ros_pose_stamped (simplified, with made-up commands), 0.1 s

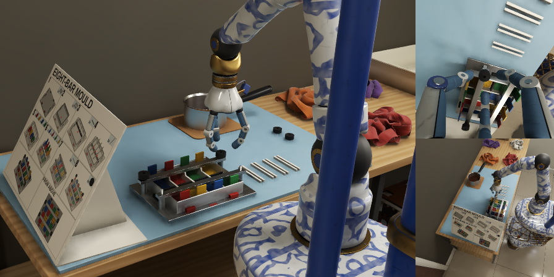R 441 -6 101, 0 -1 -100, -98 22 0, 48, tips 0 -32 146, 28 16 147, -27 17 147. Base. Camera -595 789 701, 74 -53 -41, -57 -82 4
pose: {position: {x: 0.4413, y: -0.0062, z: 0.1013}, orientation: {x: 0.625, y: -0.781, z: 0.003, w: 0.002}}
gripper: {position: 0.0480}
thumb: {thumb_x: 0.0000, thumb_y: -0.0317, thumb_z: 0.1462}
index: {index_x: 0.0280, index_y: 0.0163, index_z: 0.1467}
middle: {middle_x: -0.0274, middle_y: 0.0166, middle_z: 0.1467}
base: {forward: 0.0000, left: 0.0000, turn_left: 0.000}

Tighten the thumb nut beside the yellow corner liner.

pose: {position: {x: 0.4413, y: -0.0062, z: 0.0930}, orientation: {x: 0.625, y: -0.781, z: 0.003, w: 0.002}}
gripper: {position: 0.0452}
thumb: {thumb_x: 0.0000, thumb_y: -0.0297, thumb_z: 0.1462}
index: {index_x: 0.0260, index_y: 0.0143, index_z: 0.1467}
middle: {middle_x: -0.0254, middle_y: 0.0146, middle_z: 0.1467}
base: {forward: 0.0000, left: -0.0001, turn_left: 0.000}
